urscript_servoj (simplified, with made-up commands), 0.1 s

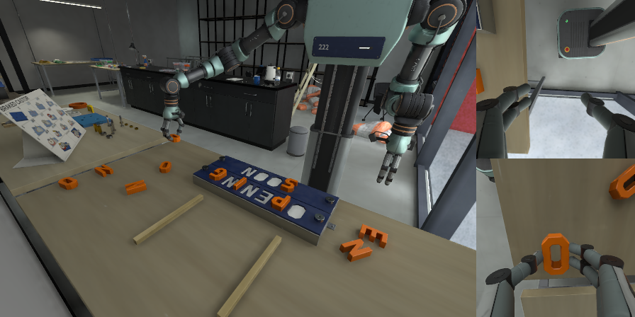R joints -3 58 63 62 -71 -19, 360 -659 83, 3 -2 -100, 100 -9 3, 35, tips 0 -26 145, 12 26 146, -12 26 146. L joints -28 -3 131 -3 -103 -8, 262 229 106, 0 0 -100, -99 10 0, 77, tips 0 48 145, 12 -46 147, -12 -46 146. Torso joints 906. Base. Camera 1060 97 479, -77 -43 -46, -50 87 3
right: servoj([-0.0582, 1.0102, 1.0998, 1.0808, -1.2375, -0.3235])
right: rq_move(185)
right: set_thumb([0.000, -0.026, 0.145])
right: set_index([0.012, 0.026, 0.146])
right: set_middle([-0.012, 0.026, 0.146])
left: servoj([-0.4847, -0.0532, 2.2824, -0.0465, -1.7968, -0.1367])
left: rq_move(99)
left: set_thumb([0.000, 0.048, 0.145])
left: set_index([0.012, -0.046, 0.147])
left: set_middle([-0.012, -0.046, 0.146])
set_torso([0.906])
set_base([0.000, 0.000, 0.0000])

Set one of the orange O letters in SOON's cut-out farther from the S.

right: servoj([-0.1086, 1.0763, 1.1656, 1.1501, -1.2474, -0.2811])
right: rq_move(215)
right: set_thumb([0.000, -0.006, 0.138])
right: set_index([0.012, 0.010, 0.142])
right: set_middle([-0.012, 0.011, 0.142])
left: servoj([-0.4827, -0.0532, 2.2809, -0.0468, -1.7976, -0.1367])
left: rq_move(98)
left: set_thumb([0.000, 0.049, 0.145])
left: set_index([0.012, -0.047, 0.146])
left: set_middle([-0.012, -0.047, 0.146])
set_base([0.000, 0.000, 0.0002])
